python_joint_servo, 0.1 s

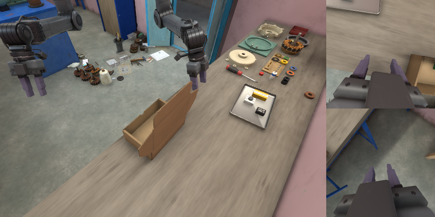R joints -3 -5 -1 113 -7 -82 -5, 500 -191 950, 46 10 -88, 20 -98 0, 36. L joints -17 1 30 119 -18 -88 46, 330 460 901, 18 26 -95, 83 -56 0, 62. Torso joints 535. Base. Camera 917 328 1409, -64 -3 -77, -8 100 2
right.servo_j([-0.047, -0.083, -0.019, 1.968, -0.120, -1.439, -0.080])
right.gripper.move(0.036)
left.servo_j([-0.294, 0.013, 0.522, 2.075, -0.307, -1.540, 0.811])
left.gripper.move(0.062)
torso.move(0.535)
base.move(0.000, 0.000, 0.000)

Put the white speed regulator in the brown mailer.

right.servo_j([-0.047, -0.081, -0.021, 1.968, -0.119, -1.439, -0.078])
left.servo_j([-0.188, -0.015, 0.722, 1.982, -0.346, -1.513, 0.638])
